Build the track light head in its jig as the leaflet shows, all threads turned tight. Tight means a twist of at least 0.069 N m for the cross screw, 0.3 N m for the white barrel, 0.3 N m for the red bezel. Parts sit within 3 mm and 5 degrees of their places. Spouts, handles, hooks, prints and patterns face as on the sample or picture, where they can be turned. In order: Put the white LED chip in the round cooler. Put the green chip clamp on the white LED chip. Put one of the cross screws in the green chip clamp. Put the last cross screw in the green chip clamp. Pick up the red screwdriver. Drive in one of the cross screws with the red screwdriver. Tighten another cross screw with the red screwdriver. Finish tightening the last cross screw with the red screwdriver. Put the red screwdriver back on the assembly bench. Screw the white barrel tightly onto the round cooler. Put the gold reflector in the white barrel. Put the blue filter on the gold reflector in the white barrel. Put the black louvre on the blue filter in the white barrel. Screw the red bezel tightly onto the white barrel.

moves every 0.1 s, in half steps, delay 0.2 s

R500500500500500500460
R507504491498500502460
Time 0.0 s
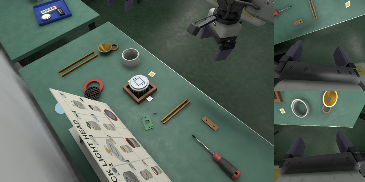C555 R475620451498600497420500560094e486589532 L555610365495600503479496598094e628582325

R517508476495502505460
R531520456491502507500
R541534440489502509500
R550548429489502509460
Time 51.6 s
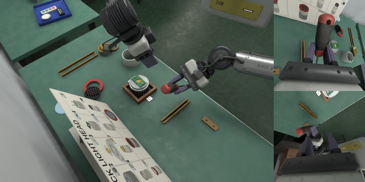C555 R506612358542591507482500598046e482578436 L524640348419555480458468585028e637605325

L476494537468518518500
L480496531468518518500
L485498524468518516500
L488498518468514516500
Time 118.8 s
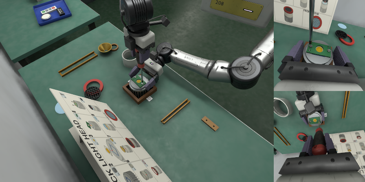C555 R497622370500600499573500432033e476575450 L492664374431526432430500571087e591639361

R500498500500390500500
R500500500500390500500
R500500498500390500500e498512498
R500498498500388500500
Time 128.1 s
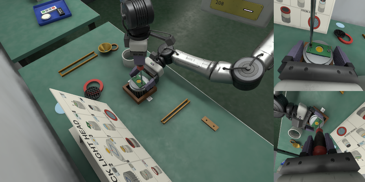C555 R496624370498600501491500400033e477574449 L492664374428526436434500575087e592639359

hold
R500508500498496498500
R500508500498480498500
R500508500498480498500
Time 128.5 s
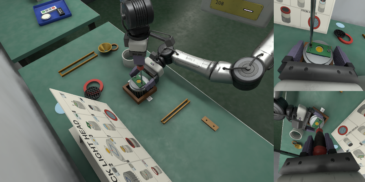C555 R496624370498600501486500401033e477574449 L492664374428526436434500575087e592639359

hold
hold
hold
L500500498500498500510
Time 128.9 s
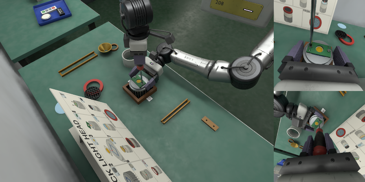C555 R496624370499600500496500400033e476575449 L492664374431526433431500572087e591639360

hold
hold
hold
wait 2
L507496505
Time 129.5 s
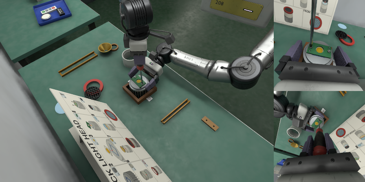C555 R496624370499600501496500400033e476575449 L491664374431526432430500571094e591639360

L518490514
R502498498 L532480528
R502482498 L546472543
R509474495500496496500 L558454541500506500460
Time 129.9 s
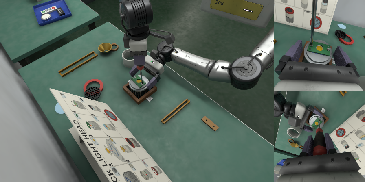C555 R496624370499600500496500400033e476575449 L494663376431526432430500571094e591639360

R521478487501488488500 L565434522500518500460
R535498477504482481500 L574422497500528500460
R547512470503478475500 L580424478500534500500
R549524470501476476500 L582432466500534500460e595440408
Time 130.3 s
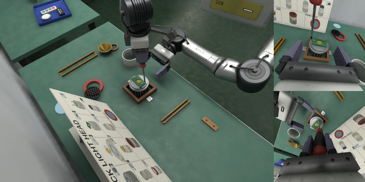C555 R499621369504600501502500400033e477574448 L506652383426526438436500577091e595637355

R547526472499474474500 L581440454500534502464e612438412
R539524475499476474500 L573450442498534502500e627442420
R536522479499476474500 L562462430498534502500e640450430
R528518484497476474500 L538476431498534502500
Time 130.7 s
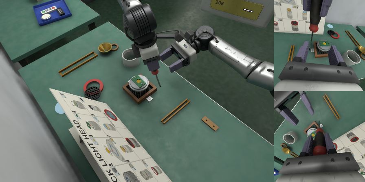C555 R508625363519598503517500401033e479580441 L520640377414526455453499588060e614626337

R521516489497476474500 L507492445500534504500
R511510495487458479500e501524492 L490502467500528504500
R502504500472428485500
R500500500458404489500 L498502496
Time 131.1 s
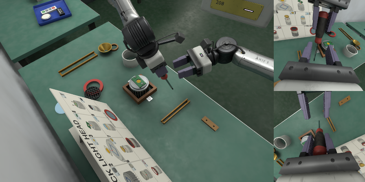C555 R514629360538592507536493407033e480587437 L528635363405523479478499598042e638617327

R500500500455394492500
R500500500453392492500e500524496
R500498500453392492500
R498498500453394492500e498518502
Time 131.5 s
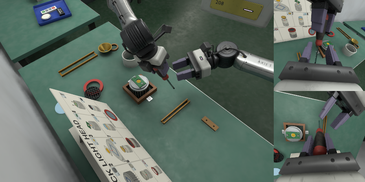C555 R515629360540591508583467455033e479593436 L528635362404523483482499598042e640617326

R500500500452394490500
R500500500452392490500
R500500500453392492500e501520496
R500498500453392492500
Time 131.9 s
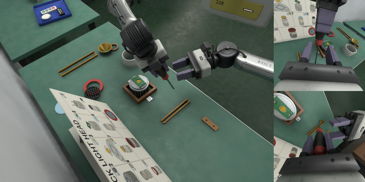C555 R515629360541591508584459535033e479597435 L528635362404523483482499598042e640617326

R500500500453394492500
R500500500452394490500e501514496
R500500498453394492500
R500498498461414493500
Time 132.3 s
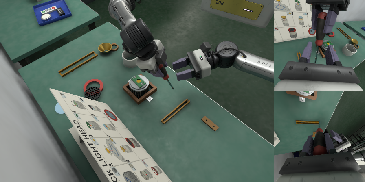C555 R515629360540591508531479593033e480602435 L528635362404523482482499598042e640617326

R500498500479456497500
hold
R500500500500498500500
hold
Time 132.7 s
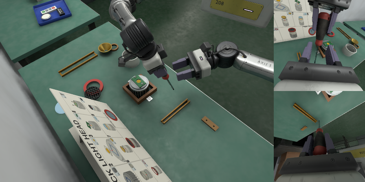C555 R515629360540591507483500599033e480604434 L528635362404523482482499598042e640617326

hold
L483504496500502498500
L467508494
L457510491500500498500
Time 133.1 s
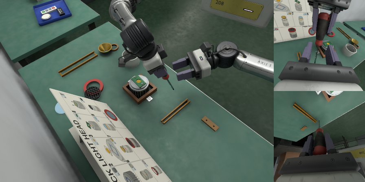C555 R515629360540591508482499598033e480604434 L528635362404523483482499598042e640617326

L461510493502498498500
L467508494
L473506495500500498500
L483504496
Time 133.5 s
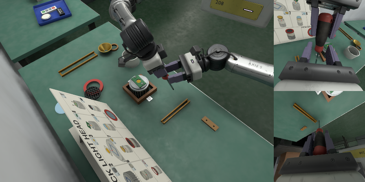C555 R515629360540591508482499598033e480604434 L520637361404524483482499598042e635617327

hold
hold
L502500500500500500460
L500500500500500500460
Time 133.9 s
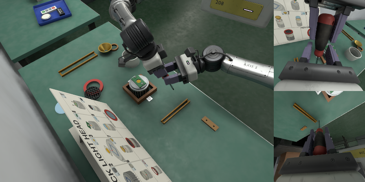C555 R515629360540591508482499598033e480604434 L516638360405525483482499598042e631617328

L500500500500500500460
L500500500500500500462
L500500500
hold
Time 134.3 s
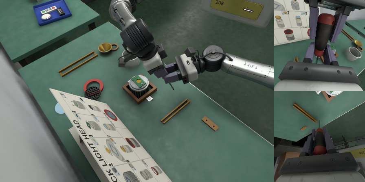C555 R515629360540591508482499598033e480604434 L517638360405525483482499598029e631617328

hold
hold
hold
hold
R500500500500500500513
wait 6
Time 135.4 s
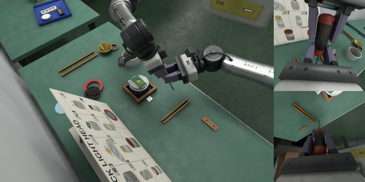C555 R515630360540591508482499598040e480604434 L517638360405525483482499598028e631617328

hold
R496492499
R490478497
R481456496
R471434496
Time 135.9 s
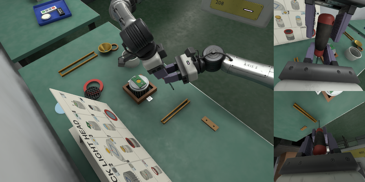C555 R514629360540591508482499598046e480604434 L517638360405525483482499598028e631617328

R460436503495498505500 L501500496508498497500
R450462516487492512500 L505502491519492490500
R441490531480486519500e470484554 L510506485528488484500
R440508540474484521500 L516508480532486482500
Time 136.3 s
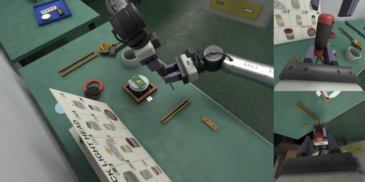C555 R508617359538592506481502598046e480598434 L517638359405527483481496598028e631617328

R441516542475482523500 L519512471532484482500
R440522540475482525500 L522512467530482484500
R440522538477482527500 L525516461530480484500
R440524540477482527500 L527518456530480482500
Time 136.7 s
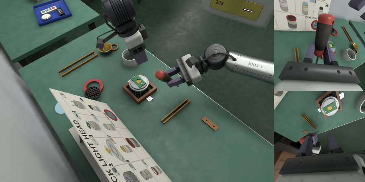C555 R495619367524597493468514594046e474597446 L520640355412543481469478593028e633612327

R442524539479482529500 L529520454528480482500
R444524537479482529500 L531522454528478482500
R450524532482482531500 L531524454528476484500
R455522530482482531500 L531522454526476485500
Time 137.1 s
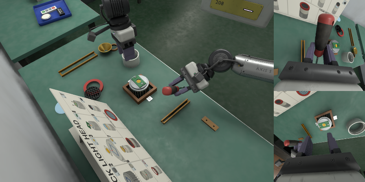C555 R485623374508598481455521587046e468600461 L525643347419555479455465582028e638609326

R463516523484484530500e493504553 L531522454524476483500
R472514516484484532500e494500549 L531522454524474483500
R483508506487486526500 L531524454524474483500
R492504503 L531524454522472485500
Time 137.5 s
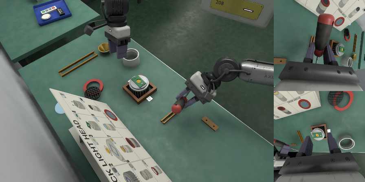C555 R475627380491594468440521577046e466602473 L532648338430568478438457566028e642607325

L531522454520472485500
L529524454520472483500
L529524454520470483500
L531524456518468484500
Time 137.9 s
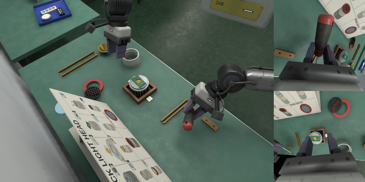C555 R473628381482591462433518572046e465602478 L539654327444580478421455542028e645607324

L533524456516468484500
L531524456516468484500
L531524456514468484500
L529524456514468484500
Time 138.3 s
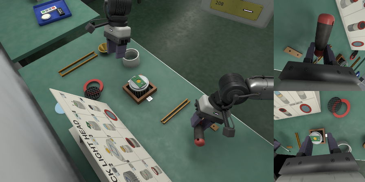C555 R473628381483591462433518572046e465603477 L545659318458588478409461517028e645608324

L531526456512468482500e490498501
L529526458510466483500e486496502
L529526458510466483500
L529526458508466485500
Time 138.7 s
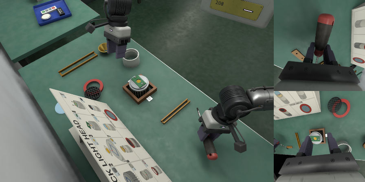C555 R473628381483591462433518572046e465602477 L551664310472594480405470495028e644608324

L529526460508466483500
L526526465506466483500
L523524471504464483500
L519520475502464484500
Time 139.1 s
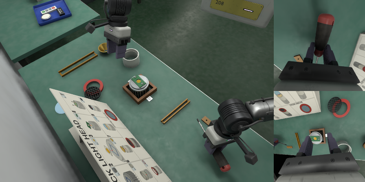C555 R473628381483591462433518572046e465602477 L558670301490598481407485467028e642609325

L516516480502464482500
L512512484502466482500
L509512493500474486500
L504516498499486494500
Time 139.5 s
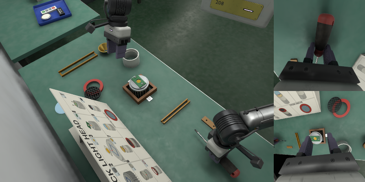C555 R473628381483591462433518572046e465602477 L562674296507598483417496444028e636611326

L502520500
L500520500
L500514500
hold
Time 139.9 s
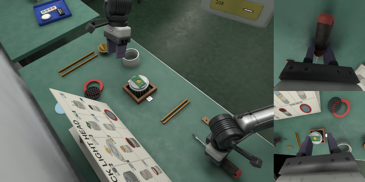C555 R473628381483591462433518572046e465602477 L563678296513598484423500436028e632613327

hold
L500500500500500500510
hold
hold
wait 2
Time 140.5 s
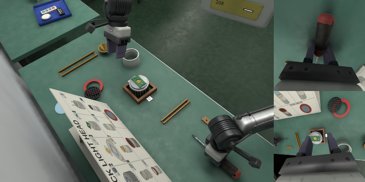C555 R473628381483591462433518572046e465602477 L563679296513598484423500436028e632614327

hold
R500502502502500500540 L500498500
R504506516508496499540 L500484500
R508512533516492498540 L498466500500502500500e501476496
R513526557520488496540 L496452502499510506500
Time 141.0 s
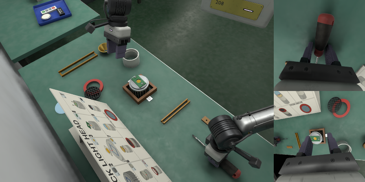C555 R473628381483591462433518573046e465602477 L563679296513598484423500436038e632614327

R517538572519488494535 L493448505499520512500
R522550582519488494500 L486444514500528516500
R523556586521490493500 L478446521498532516500
R521560588521490493500 L471446528496534519500
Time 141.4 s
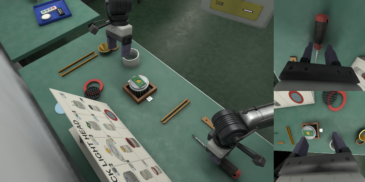C555 R475633392487595472429511569077e465603483 L562670296508598483419496442038e635609326

R521560584519488494500 L468452532496534519500
R520560578519488494500 L466456536494534519500
R517558568519488492500 L466466536494532519500e508486497
R513548553519488492500 L466474532492532519500
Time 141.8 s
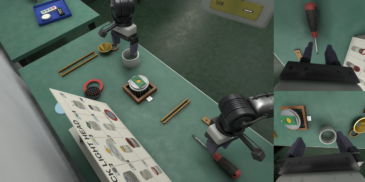C555 R479645409493599485424504565094e466606496 L556660301491598481409484463038e640605325

R510536535517490492500 L469482530490532517500
R504518518511494495500e500496502 L475490523490532517500
R501508506 L482498516490530517500
L489500509494520513500
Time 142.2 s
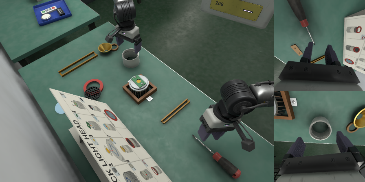C555 R482654420498600496419501559094e467609502 L550654307476595479405472483038e643603324

hold
hold
hold
R500514498
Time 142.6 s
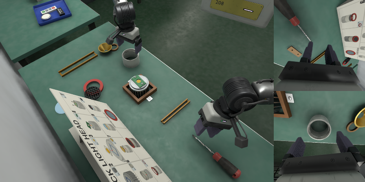C555 R482656422500600500418500558094e467608502 L547653311463591479407462502038e645604324

R500530498
R500542498
R500546498
R500544500
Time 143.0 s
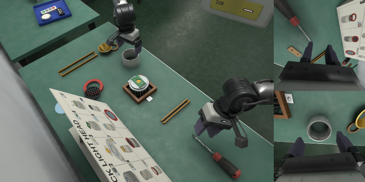C555 R482659421500600500418500558094e467609501 L547653311463591479407462501038e645604324

R500540500
R500532500
R500528500
R500516500
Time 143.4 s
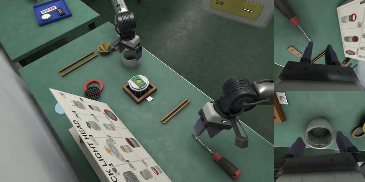C555 R482668421500600500418500558094e467612501 L547653311463591479407462501038e645604324

hold
R500500500
hold
R500500500500500500460
R500500500500500500460
R500500500500500500460
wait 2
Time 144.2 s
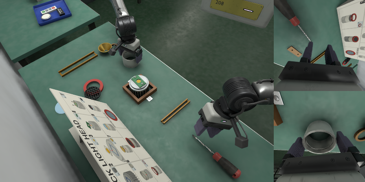C555 R482672421500600500418500558094e467613500 L547653311463591479407462501038e645604324

R500500500500500500460
R500496500500498500490
R500484498500496500490
R501466494500494500490
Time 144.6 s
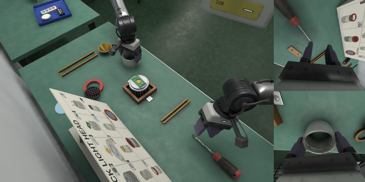C555 R482672421500600500418500558085e467613500 L547653311463591479407462501038e645604324

R504446481500488500500
R506434467500482500500
R511430444500480500500
R515432428500480500500
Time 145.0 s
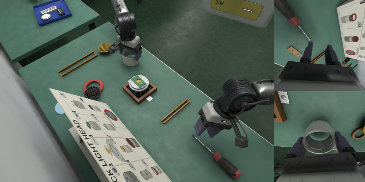C555 R483666420500600500416500554085e467612499 L547653311463591479407462501038e645604324

R517442411500478500500e494482404
R518456405500478500500e499484397
R522470401500480500500e505488395
R524482398500480500500
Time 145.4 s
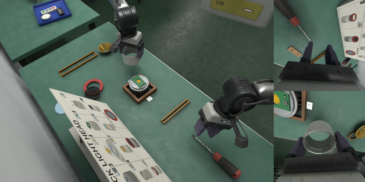C555 R485652406500600500409500540085e465609485 L547653311463591479407463501038e645604324

R522496401500478500500
R519506409498478500500
R514514432498480500500
R508516455500482500500
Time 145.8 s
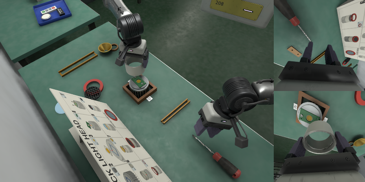C555 R490648385500600501403500526085e468607463 L547653311463591479407463501038e645604324

R503512477500488500500
hold
hold
hold
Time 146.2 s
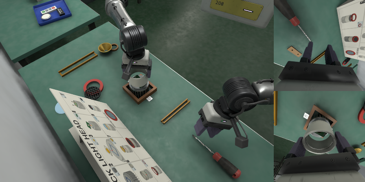C555 R493650375500600501401500514085e471609453 L547653311463591479407463501038e645604324

hold
R500510502
R502520504
R502522504
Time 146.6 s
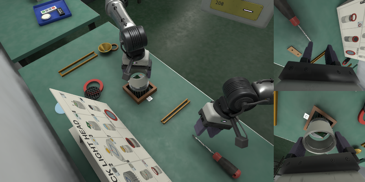C555 R492651374500600500401500513085e471609453 L547653311463591479407462501038e645604324

R500518502
R498516500
R500514500
R500508500
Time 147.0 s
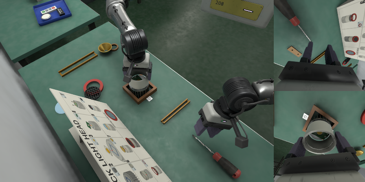C555 R493655375500600500401500513085e471611454 L547653311463591479407463501038e645604324

hold
hold
hold
R500502500500544500500
R500504500500588500500
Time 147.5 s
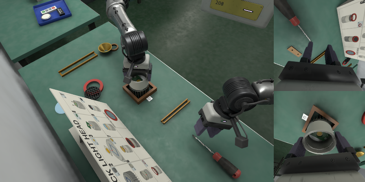C555 R493656375500600500401500513085e471612454 L547653311463591479407462501038e645604324

R500504500500610500500e500502502
R500504500500610500500
R500504500500612500500
R500504498500612500500
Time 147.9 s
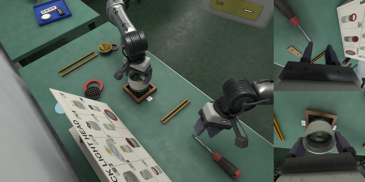C555 R493656375500600500419500558085e471612454 L547653311463591479407462501038e645604324

R500504498500612500500
R500504498500612500500e501504496
R500504498500610500500
R500504498500612500500
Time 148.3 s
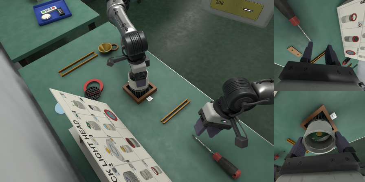C555 R493656375500600500485500599085e471614454 L547654311463591479407463501038e645604324

R502504498500612500500
R500504498500612500500
R500504498500612500500e502506498
R500504498500612500500
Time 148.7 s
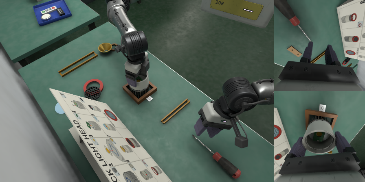C555 R493656375500600500551500586085e472615454 L547653311463591479407462501038e645604324

R500504498500610500500
R500504498500610500500
R500504498500612500500e502506498
R500504498500612500500
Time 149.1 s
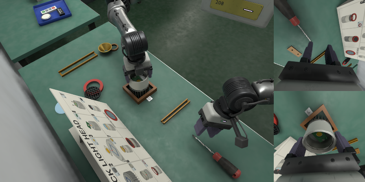C555 R493656375500600500599500515085e472617454 L547653311463591479407462501038e645604324

R500504498500612500500
R500504498500612500500
R500504498500612500500
R500504498500610500500e502508500
